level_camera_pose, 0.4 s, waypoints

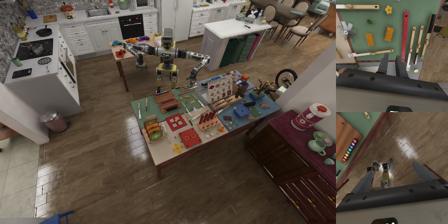R -300 1123 1471, 0 100 -1, -99 0 15, 110. L 328 1217 1337, 0 100 0, -18 0 98, 20. Base. Camera 1407, 2 80 60, 100 -3 0
R425781618500600499401500515110 L582804584500600500482500598020 B500500500

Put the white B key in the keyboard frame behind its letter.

L592815578500600500538500593020
